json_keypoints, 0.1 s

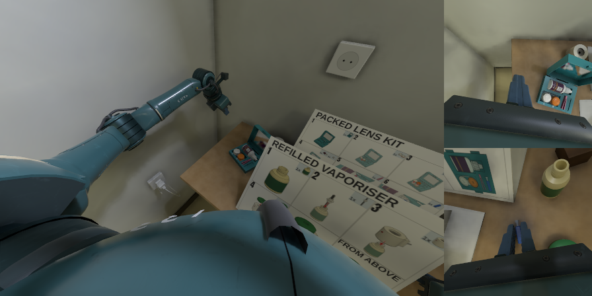R 282 -495 19, 58 2 -82, 3 -100 -1, 12. L 667 176 163, 42 -28 -86, -57 -82 -1, 0. Base. Head 17 49. Camera 104 23 578, 63 19 -75, 29 -96 0
{"right": {"points": [213.3, -497.4, 117.3, 282.0, -478.9, 19.3, 282.9, -510.9, 19.1]}, "left": {"points": [616.5, 209.3, 267.1, 661.0, 167.7, 163.2, 672.4, 184.2, 163.4]}, "base": [0.0, 0.0, 0.000], "head": [0.297, 0.854]}

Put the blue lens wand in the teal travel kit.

{"right": {"points": [213.2, -497.5, 117.2, 282.0, -482.1, 19.2, 282.6, -508.0, 19.0]}, "left": {"points": [623.1, 216.7, 269.5, 668.4, 175.6, 165.7, 679.6, 192.2, 165.9]}, "base": [0.2, 0.1, 0.000], "head": [0.296, 0.853]}
